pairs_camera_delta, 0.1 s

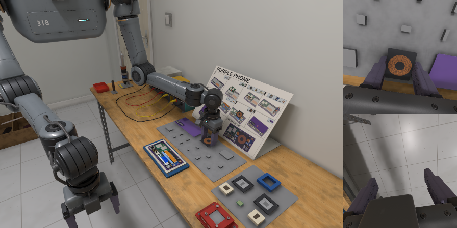R -196 268 533, 1 86 52, -85 28 -45, 94. L 170 116 934, 0 86 52, -56 -43 71, 51. Base. Camera 603, -1 -86 -52

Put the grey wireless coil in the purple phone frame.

L: position x=-1 y=-3 z=-3 grip=-4 | base forward=+0 left=+0 turn_left=+0.0
